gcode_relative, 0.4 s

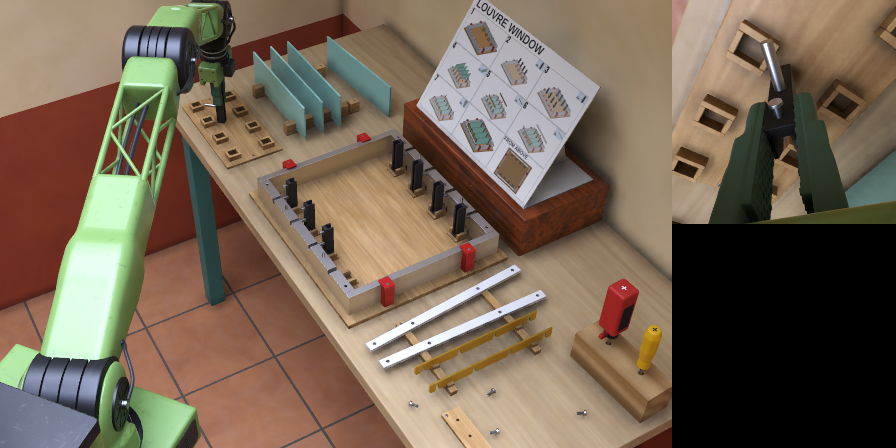R 1111 335 55, 0 0 -100, 99 16 0, 15. Base. Camera -578 -700 1493, 67 28 -69, 39 -92 -1

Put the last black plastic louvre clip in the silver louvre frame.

G91 G1 X0.1 Y0.0 Z17.7 A0.0 B0.0 C0.0 S0.0
